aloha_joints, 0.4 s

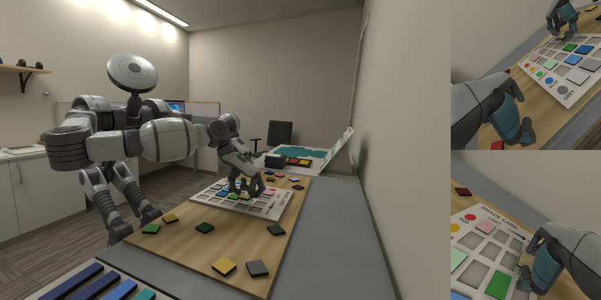R joints 119 34 -82 93 -126 73 -123, 884 -57 50, 0 0 -100, 100 9 0, 20, tips 25 30 134, 26 84 135, 9 56 79. L joints 116 65 -80 124 58 -73 57, 695 235 51, -3 0 -100, -99 10 3, 26, tips 24 -26 133, 25 -91 136, 9 -54 93. Torso joints 283. Base. Camera 1230 -721 368, -54 82 -19, 83 55 3
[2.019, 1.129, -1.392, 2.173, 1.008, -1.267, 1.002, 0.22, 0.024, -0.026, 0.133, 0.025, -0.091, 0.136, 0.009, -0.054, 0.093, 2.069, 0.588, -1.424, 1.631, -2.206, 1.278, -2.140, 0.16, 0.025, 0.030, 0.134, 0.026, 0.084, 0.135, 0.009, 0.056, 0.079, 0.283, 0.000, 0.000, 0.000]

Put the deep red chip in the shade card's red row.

[1.997, 1.331, -1.387, 2.157, 1.123, -1.085, 0.728, 0.22, 0.024, -0.026, 0.133, 0.024, -0.091, 0.135, 0.009, -0.054, 0.092, 2.075, 0.427, -1.441, 1.595, -2.241, 1.330, -2.053, 0.04, 0.025, 0.034, 0.132, 0.027, 0.078, 0.133, 0.009, 0.056, 0.079, 0.285, 0.000, 0.000, 0.000]
